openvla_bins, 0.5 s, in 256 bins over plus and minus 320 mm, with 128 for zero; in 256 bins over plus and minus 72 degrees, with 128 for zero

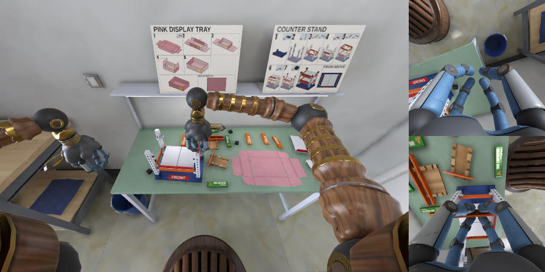R -29 59 712, 0 71 70, -78 44 -44, 18, tips 0 -19 179, 18 -1 178, -1 19 179, -19 1 179. L -518 143 663, -1 70 72, -91 30 -30, 22, tips 0 21 179, 21 0 178, 0 -20 179, -21 0 179. Base. Head 0 46. Camera 764, 0 -69 -72

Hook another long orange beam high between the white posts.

128 122 123 128 128 128 25 128 129 128 128 128 128 128 127 128 128 128 128 128 128 128 128 128 128 28 128 128 128 128 128 128 128 128 128 128 128 128 128 128 128 128 128
